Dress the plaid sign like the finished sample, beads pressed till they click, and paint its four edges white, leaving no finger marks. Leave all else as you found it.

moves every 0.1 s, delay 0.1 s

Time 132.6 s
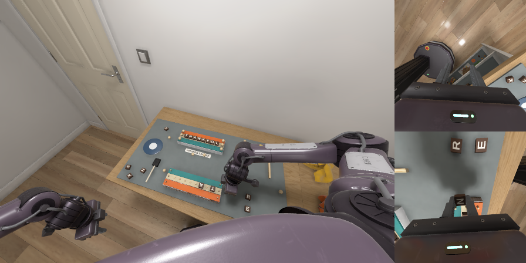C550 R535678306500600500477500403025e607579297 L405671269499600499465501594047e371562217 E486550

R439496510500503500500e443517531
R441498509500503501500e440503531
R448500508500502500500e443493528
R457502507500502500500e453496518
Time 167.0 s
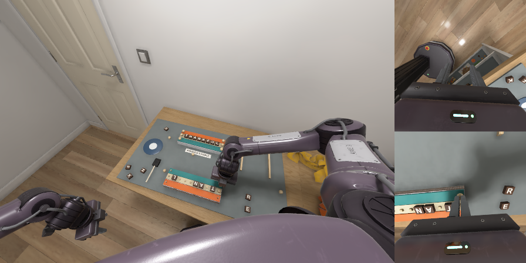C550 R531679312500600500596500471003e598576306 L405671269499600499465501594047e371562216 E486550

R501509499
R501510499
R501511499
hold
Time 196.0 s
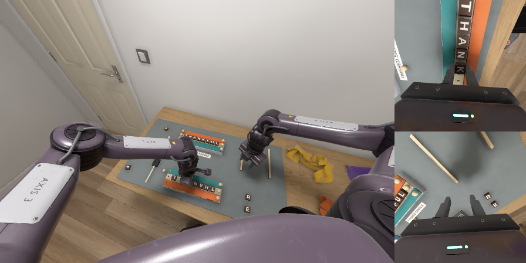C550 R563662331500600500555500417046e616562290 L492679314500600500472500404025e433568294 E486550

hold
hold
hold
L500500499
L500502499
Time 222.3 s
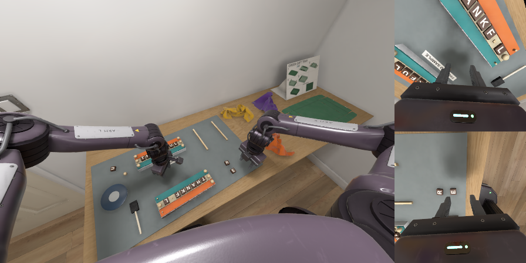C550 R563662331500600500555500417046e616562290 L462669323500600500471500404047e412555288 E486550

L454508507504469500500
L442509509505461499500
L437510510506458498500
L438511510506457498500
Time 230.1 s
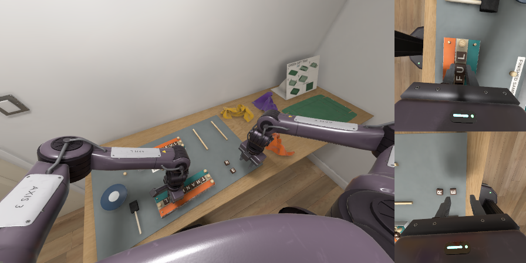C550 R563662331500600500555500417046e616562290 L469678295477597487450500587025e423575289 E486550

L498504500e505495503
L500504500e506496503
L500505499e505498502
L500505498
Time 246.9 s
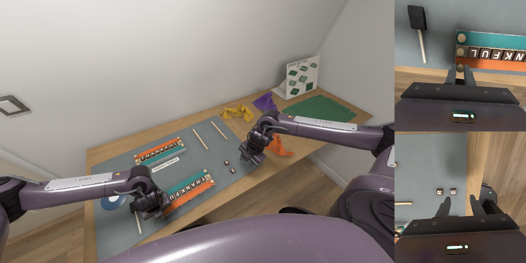C550 R563662331500600500555500417046e616562291 L461677281500600500587500550018e393581267 E486550

hold
hold
hold
hold
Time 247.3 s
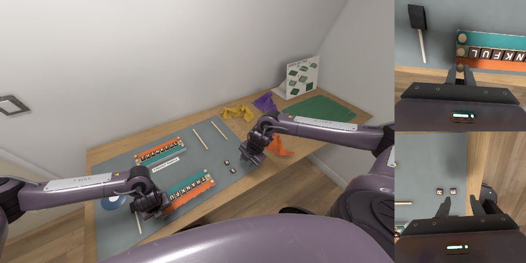C550 R563662331500600500555500417046e616562291 L461677281500600500587500550018e393581267 E486550

hold
hold
L499506498
L499512498
L499512498
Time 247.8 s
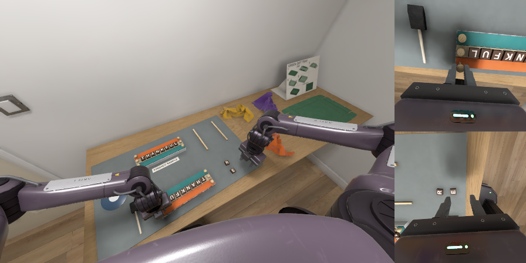C550 R563662331500600500555500417046e616562291 L461678280500600500586500550018e393581267 E486550

L499509499
L499508499
L499508499
hold
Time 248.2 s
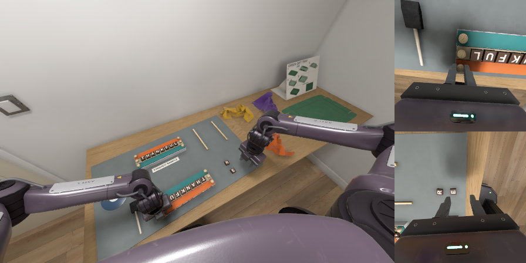C550 R563662331500600500555500417046e616562291 L461683280500600500587500550018e393584266 E486550

L500501499
hold
hold
L499500499500500500510
L499500499500500500506
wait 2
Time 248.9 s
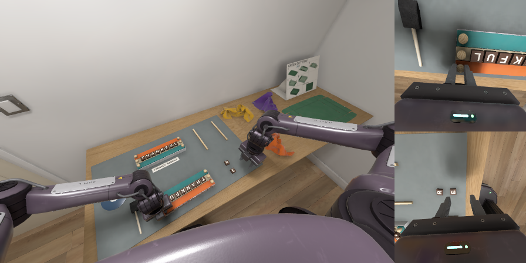C550 R563662331500600500555500417046e616562291 L461684280500600500587500550018e394584266 E486550

hold
hold
hold
hold
L500493499
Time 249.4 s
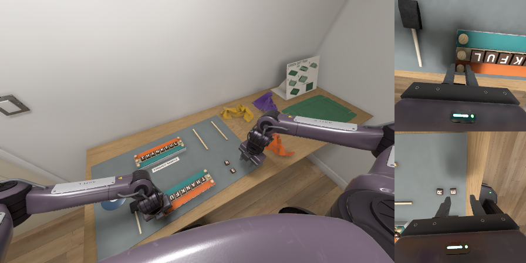C550 R563662331500600500555500417046e616562291 L461684280500600500587500550024e394584266 E486550

L500482499
L499482499
L499493499
hold
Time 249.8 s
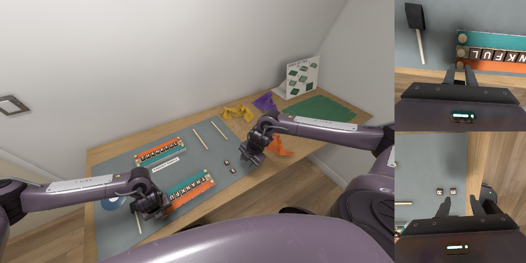C550 R563662331500600500555500417046e616562291 L461679280500600500587500550024e393582266 E486550

hold
L499501499
L499501499500500500483
hold
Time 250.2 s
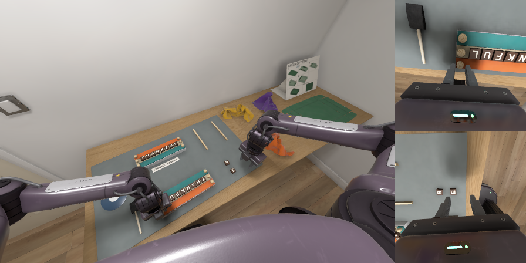C550 R563662331500600500555500417046e616562291 L461679280500600500587500550024e393582266 E486550

hold
hold
hold
hold
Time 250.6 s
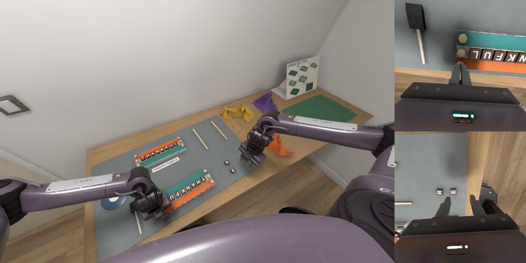C550 R563662331500600500555500417046e616562291 L461679280500600500587500550003e393582266 E486550

L500502499
L499507499
L499509498
L499510498
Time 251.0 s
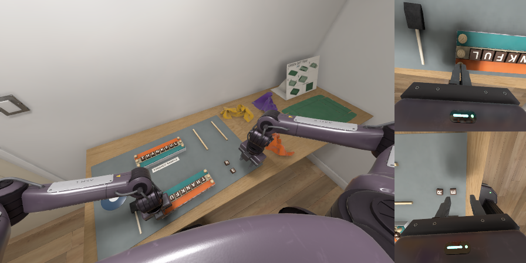C550 R563662331500600500555500417046e616562291 L461680281500600500587500550003e393583266 E486550

L499511498
L499512498
hold
hold
L499500498
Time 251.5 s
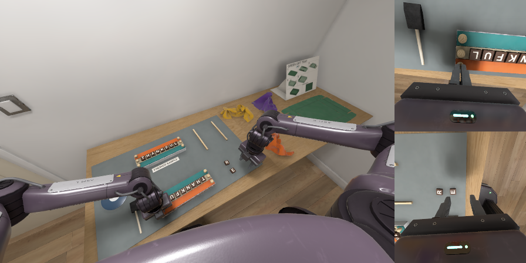C550 R563662332500600500555500417046e616563292 L461681281500600501587500550003e393583267 E486550

L499488498
L499473499e497486505
L500466498500500500540e496478509
L500477498500500500540e499484507
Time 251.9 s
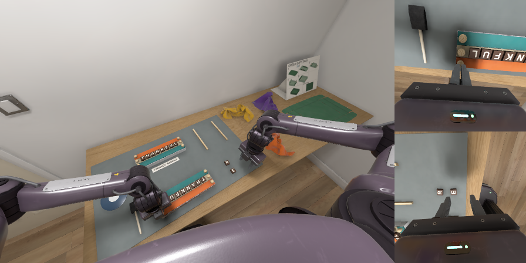C550 R563662331500600500555500417046e616562290 L461674280500600500586500550003e392580267 E486550

L500491498500500500540
L500499499500500500540
L499500500500500500540
L499500499500500500529
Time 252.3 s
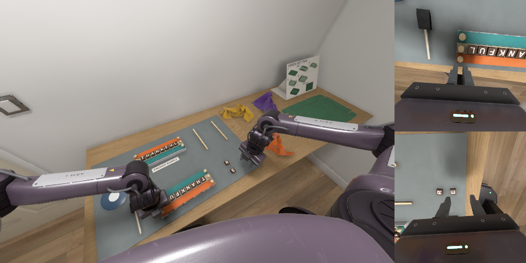C550 R563662331500600500555500417046e616562291 L461669281500600500586500550018e392576269 E486550

hold
hold
hold
hold
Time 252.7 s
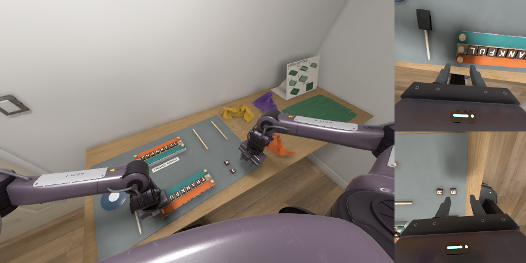C550 R563662331500600500555500417046e616562290 L461669280500600500586500550047e392576269 E486550

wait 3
L499500499
hold
hold
B500499501
B497492509
B492480522
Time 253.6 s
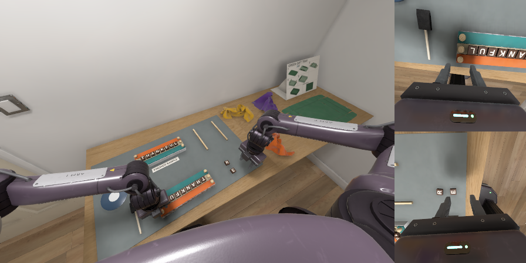C550 R563662331500600500555500417046e616562291 L461669280500600500586500550047e392576269 E486550

B487467536
B484458545
B483455547
B484459543
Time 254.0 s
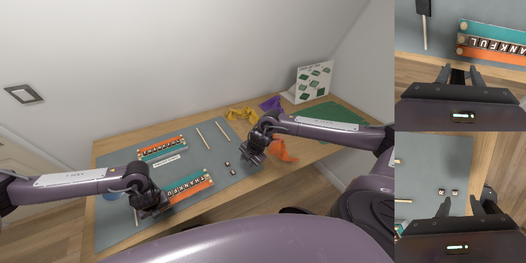C550 R564661331501600500555500417046e618562290 L462669280500600500586500550047e394576269 E486550

B488468534
B493482520
hold
hold
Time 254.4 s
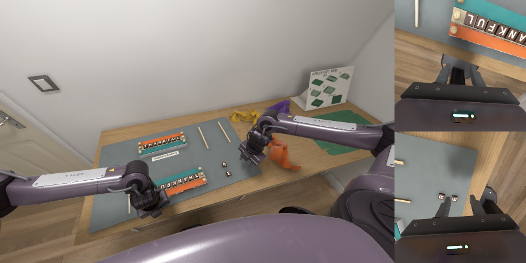C550 R561662332500600500555500417046e613562292 L459669281499600500586500550047e389576269 E486550

L497500498
hold
hold
hold
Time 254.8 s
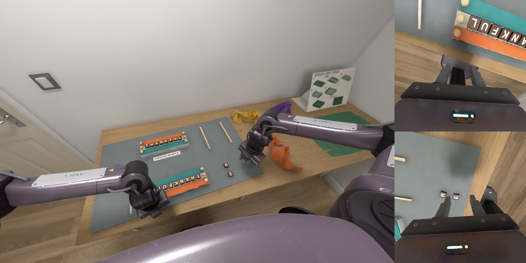C550 R563661331501600500555500417046e618562290 L461669280500600500586500550047e393576268 E486550

hold
hold
hold
hold
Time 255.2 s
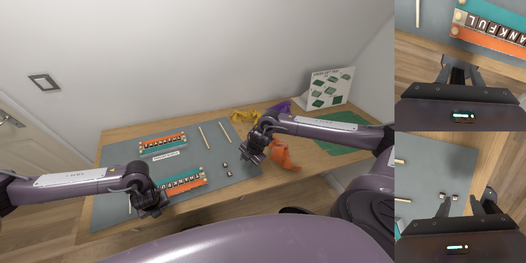C550 R563662331500600500555500417046e616562291 L460669281500600500586500550047e391576269 E486550

E506500
E525500
E548500
E560500
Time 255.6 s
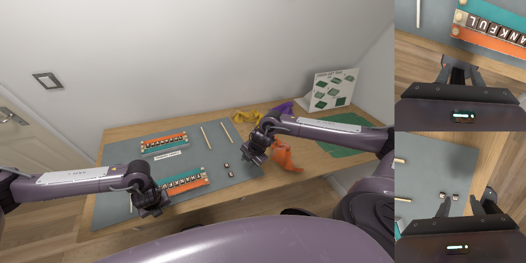C550 R566662329500600500552500415046e618562287 L462669282500600500588500548047e393576272 E487550

E550500
hold
hold
hold
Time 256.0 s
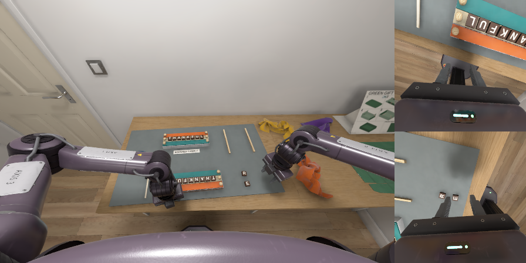C550 R585662313500600500533500406046e627562260 L474669289500600500596500528047e404576294 E500550

hold
hold
hold
L499500499500499500479
L495501502501490500500
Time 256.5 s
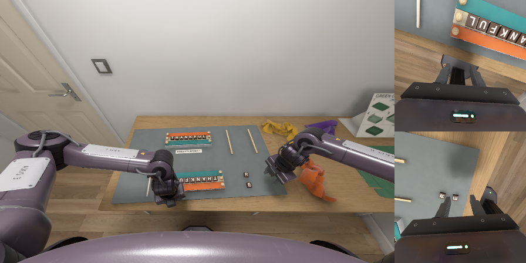C550 R587662312500600500532500405046e628562259 L475669289500600500596500526047e405576296 E501550

L489503505503480500500
L483506508504468499500
L479508510505458498500
L477508511506454497500
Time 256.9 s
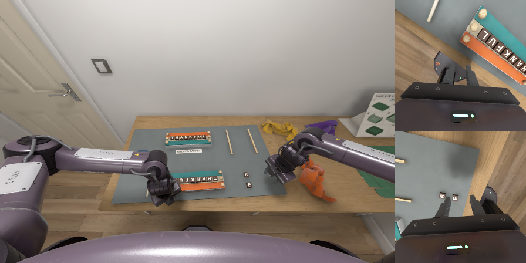C550 R587662312500600500532500405046e628562259 L469671292500600504580498560026e401577292 E501550

L477508511506454496500
L478508511506455495500e481499480
L478508512506455495500
L478507512506455494500
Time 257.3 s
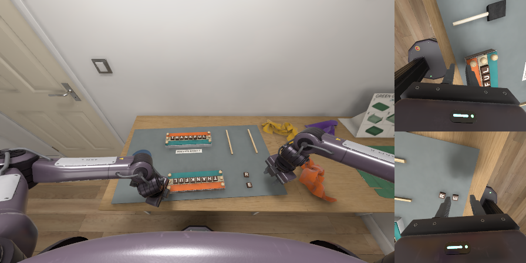C550 R587662312500600500532500405046e628562259 L460674298500599513521487597026e391578283 E501550

L477508511506454492500
L477508511506455491500
L477507512506455491500
L478507511506455490500e489496482
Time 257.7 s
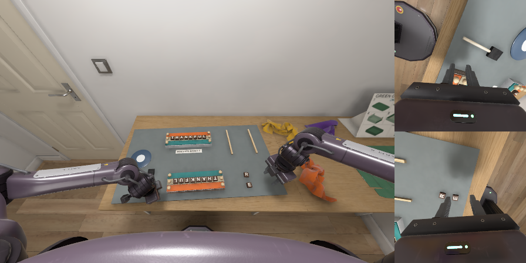C550 R587662312500600500532500405046e628562259 L450678303499598522453481586026e384578272 E501550

L478508511506456488500e491495482
L478508512506456487500e491496482
L478508511506457487500e493498484
L481507510505462488500
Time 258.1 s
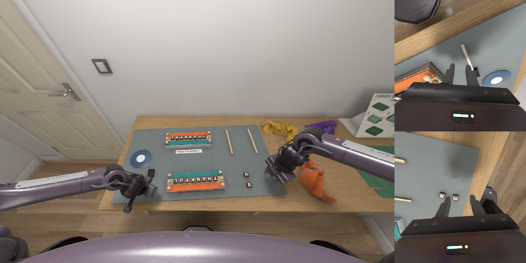C550 R587662312500600500532500405046e628562259 L440682309499596529407489534026e379576264 E501550

L484508507504469490500
L491507504503482494500
L497506501502494497500
hold
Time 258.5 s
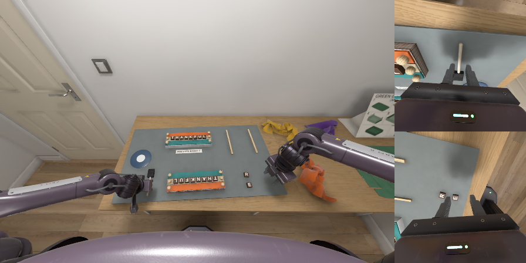C550 R587662312500600500532500405046e628562259 L435685312498594534400500496026e377576259 E501550

hold
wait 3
L501499499
hold
hold
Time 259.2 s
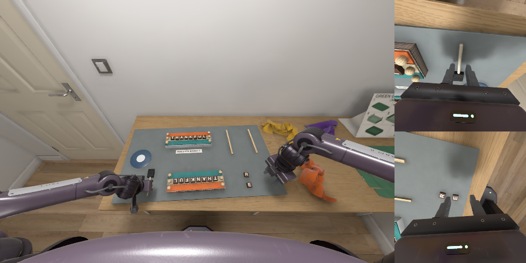C550 R587662312500600500532500405046e628562259 L435686312499594534400500496026e377576259 E501550

hold
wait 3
L500508498500499500500
L501515497
L501515497
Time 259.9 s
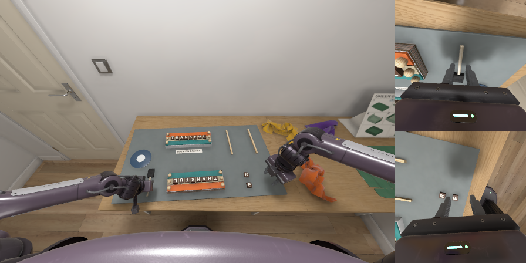C550 R587662312500600500532500405046e628562259 L435688312499594534400500495026e378577259 E501550

L500510498
L500505499500500500500
hold
hold
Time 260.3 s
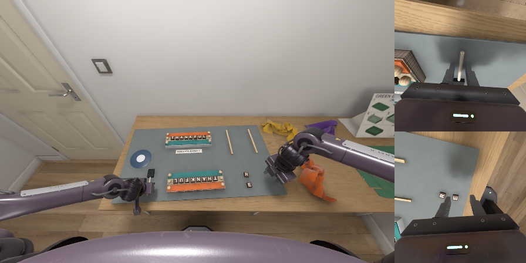C550 R587662312500600500532500405046e628562259 L436692311499594534400500495026e379580260 E501550

L499499499500500500474
hold
hold
hold
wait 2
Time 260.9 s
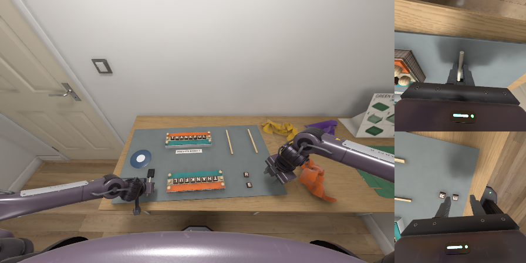C550 R587662312500600500532500405046e628562259 L435692311499594534400500495008e379580260 E501550

hold
hold
L500490499
L500480501499499499500
L499473510495493495500
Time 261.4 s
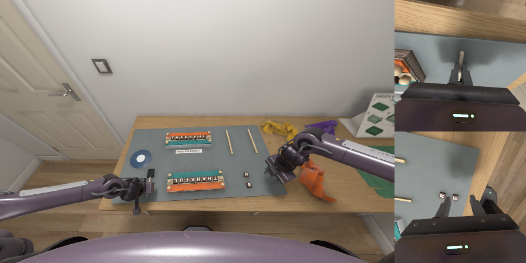C550 R587662312500600500532500405046e628562259 L435691311499594534400500495007e378579260 E501550

L497471520490485490500
L494475532483476486500e507494523
L492479541478469483500
L492480544475466485500
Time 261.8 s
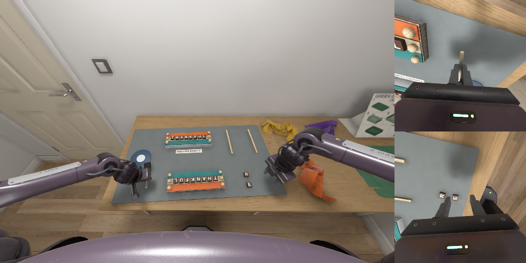C550 R587662312500600500532500405046e628562259 L434679320506598520404512473007e378575264 E501550

L494482540474467487500
L496488534477472491500e534500548
L496495527480478494500e538494548
L496501521485483497500e538495540
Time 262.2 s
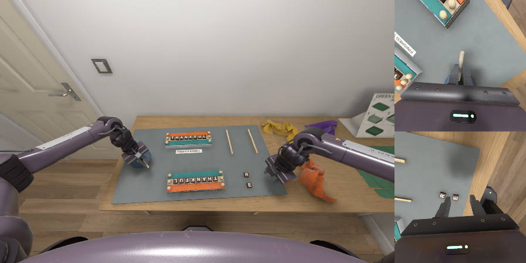C550 R587662312500600500532500405046e628562258 L431673337523597490432509428007e390576281 E501550

L498511511493491499500e528501525
L498515503499497500500e516505512
L498509499
L499502498
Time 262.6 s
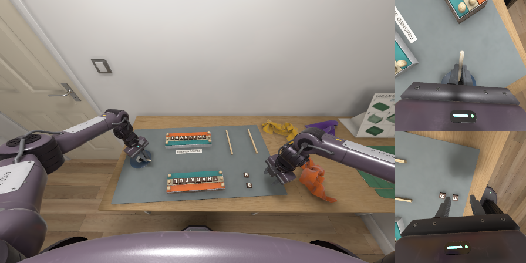C551 R587662311500600500532500405046e628562258 L430676344529594481444500417007e400576292 E501550

L501500497500500500500
L503500496
L503500497
L502499497
